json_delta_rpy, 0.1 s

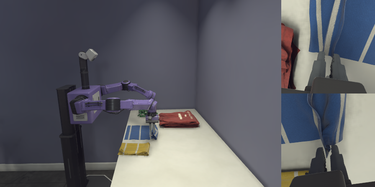R 581 -135 876, 0 0 -100, 100 1 0, 13. L 578 125 887, 0 0 -100, -100 -1 0, 13. Base. Camera 559 -1463 1456, -4 98 -21, 100 4 -3

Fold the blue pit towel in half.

{"right": {"position": {"x": 0.1, "y": 0.1, "z": 0.7}, "grip": 0.32}, "left": {"position": {"x": 0.0, "y": -0.2, "z": 0.3}, "grip": 0.29}}
